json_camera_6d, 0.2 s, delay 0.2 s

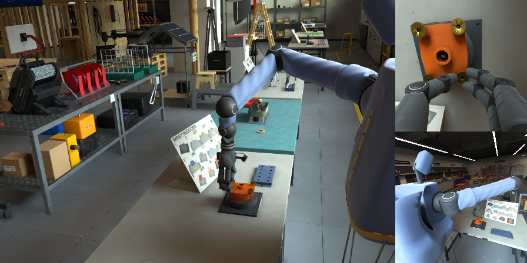R 136 240 1606, 4 94 33, -42 32 -85, 14, tips 0 -19 176, 15 19 178, -15 14 177. Base. Camera 871, -5 -94 -33
{"arm": {"position": [0.136, 0.240, 1.606], "rotation": [0.905, 0.103, -0.412, -0.422, 0.320, -0.848], "gripper": 0.014, "thumb": [0.000, -0.019, 0.176], "index": [0.015, 0.019, 0.178], "middle": [-0.015, 0.014, 0.177]}, "base": [0.000, 0.000, 0.000]}

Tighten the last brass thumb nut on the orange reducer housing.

{"arm": {"position": [0.138, 0.239, 1.605], "rotation": [0.676, 0.217, -0.705, -0.736, 0.257, -0.627], "gripper": 0.000, "thumb": [0.000, 0.005, 0.164], "index": [0.015, -0.002, 0.170], "middle": [-0.015, -0.001, 0.170]}, "base": [0.000, 0.000, 0.000]}
